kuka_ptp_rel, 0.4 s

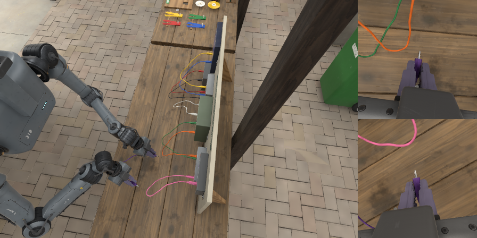R joints 14 25 -45 118 7 -98 60, 462 -137 175, 46 -17 -87, -35 -94 0, 11. L joints 12 8 -41 98 15 -76 21, 516 43 102, 49 -5 -87, -10 -99 0, 12. Torso joints 544. Base. Camera 724 -323 1242, -8 47 -88, 99 16 0

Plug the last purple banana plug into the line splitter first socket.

R: PTP_REL {A1 1.24, A2 -10.67, A3 17.07, A4 -0.53, A5 -2.29, A6 -3.64, A7 -23.65}
R: GRIP(0.3)
L: PTP_REL {A1 10.30, A2 -5.62, A3 5.24, A4 -5.76, A5 -1.64, A6 -7.03, A7 -1.61}
L: GRIP(0.5)
